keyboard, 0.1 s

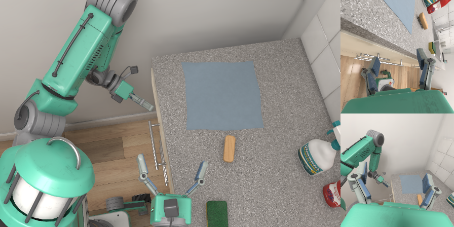R 27 690 170, 4 7 100, 98 20 -6, 116. L -49 1112 468, 78 52 -36, 31 -81 -50, 85. Camera 1289, 3 93 37, 100 -3 0

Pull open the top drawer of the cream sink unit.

L> a3 f11 s6 k3 q2 j2 x9
